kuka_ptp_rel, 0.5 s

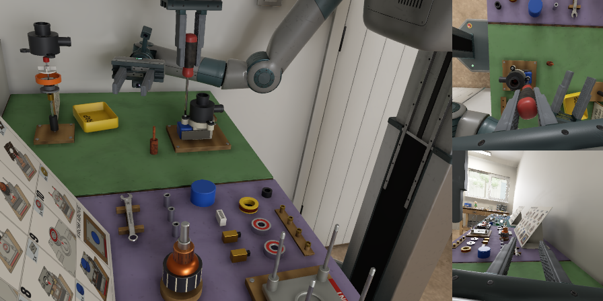R joints 23 8 15 74 92 -92 98, 655 -155 154, 26 97 0, 97 -26 0, 50. L joints 91 -8 -99 85 91 -81 -168, 516 -184 211, 0 0 -100, 98 18 0, 29. Torso joints 868. Base. Camera 734 712 484, -31 -82 -48, -95 30 10

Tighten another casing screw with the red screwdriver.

R: PTP_REL {A1 -0.16, A2 -0.05, A3 0.00, A4 -0.23, A5 -0.02, A6 0.01, A7 -0.46}
L: PTP_REL {A1 0.24, A2 0.13, A3 0.21, A4 0.01, A5 0.27, A6 -0.23, A7 47.78}
L: GRIP(0.0)
SET_torso({t1 3.7})
